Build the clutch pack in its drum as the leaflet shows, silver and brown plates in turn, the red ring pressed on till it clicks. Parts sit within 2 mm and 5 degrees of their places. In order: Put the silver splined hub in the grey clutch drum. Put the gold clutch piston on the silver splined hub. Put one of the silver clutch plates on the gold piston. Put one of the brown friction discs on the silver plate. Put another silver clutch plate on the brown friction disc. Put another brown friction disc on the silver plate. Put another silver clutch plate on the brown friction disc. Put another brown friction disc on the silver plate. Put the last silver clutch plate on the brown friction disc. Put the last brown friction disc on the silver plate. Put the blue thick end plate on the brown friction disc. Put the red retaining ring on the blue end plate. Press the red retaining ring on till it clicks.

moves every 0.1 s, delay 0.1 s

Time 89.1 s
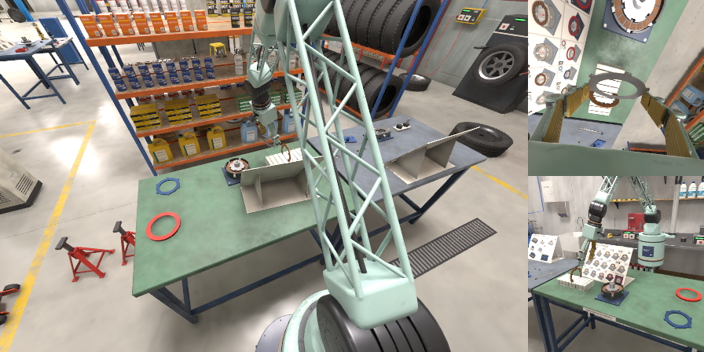C545 R503660484524594526447490584127e504498382

R450517484507500482500
R450517484507500482500
R449517484508500482500
R449518484508500482500
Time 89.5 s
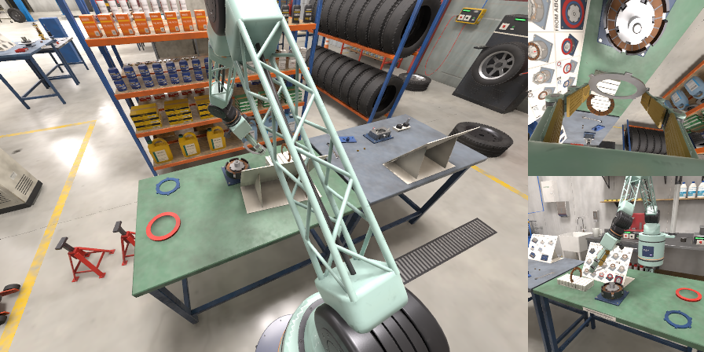C545 R482667477545582535445495584127e477510380

R451521484508500483500
R457525486507499486500
R469529490504499490500
R481529494502499495500
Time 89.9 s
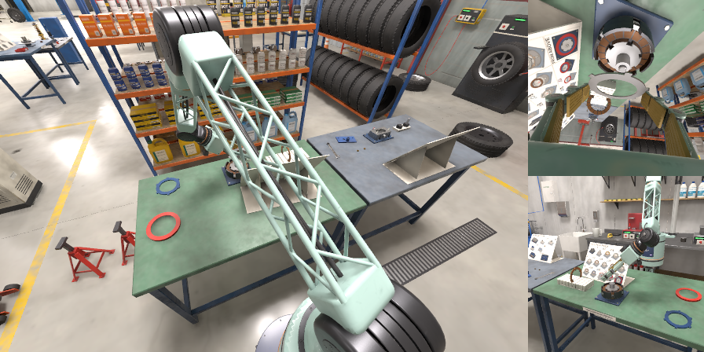C545 R462676471562567542445499583127e454530377

R491522497
R496512498
hold
hold
